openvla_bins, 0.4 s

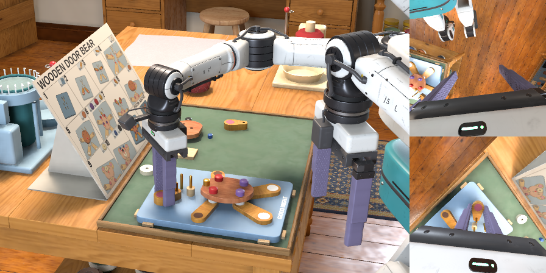R -85 124 1436, -2 89 45, -45 -41 79, 35. L 203 117 1054, -1 89 45, 21 44 -87, 128. Camera 1601, 1 -89 -45

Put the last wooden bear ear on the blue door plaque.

128 127 127 128 128 128 99 128 128 128 128 128 128 255
